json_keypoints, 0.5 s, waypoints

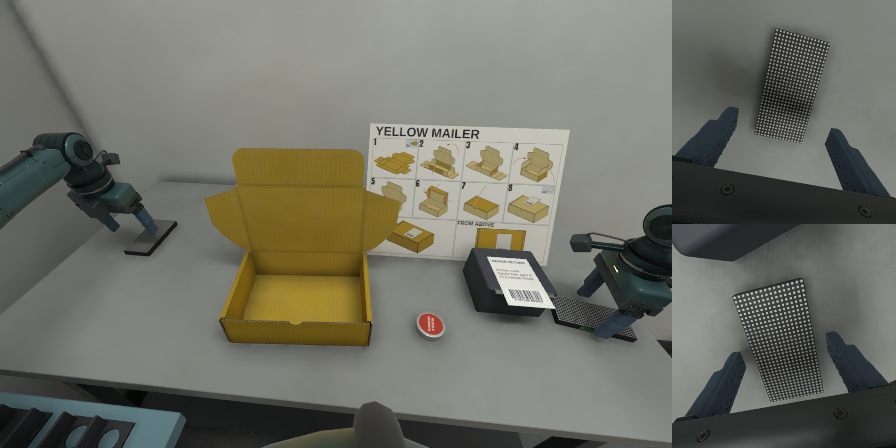R 472 -432 28, 1 1 -100, 98 -19 1, 80. L 551 544 66, 17 0 -98, 2 -100 0, 87. Base. Head 7 39. Camera 115 11 479, 77 10 -63, 12 -99 0
{"right": {"points": [470.7, -433.1, 148.1, 422.7, -422.8, 27.7, 521.0, -442.1, 28.6]}, "left": {"points": [530.0, 543.9, 184.1, 551.7, 490.8, 65.9, 550.1, 597.7, 65.9]}, "base": [0.0, 0.0, 0.000], "head": [0.123, 0.681]}

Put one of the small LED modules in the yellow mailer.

{"right": {"points": [470.4, -433.3, 135.1, 434.0, -425.0, 14.8, 509.7, -440.1, 15.5]}, "left": {"points": [529.9, 543.9, 184.5, 551.6, 490.7, 66.3, 550.0, 597.6, 66.3]}, "base": [-0.2, -0.2, 0.000]}
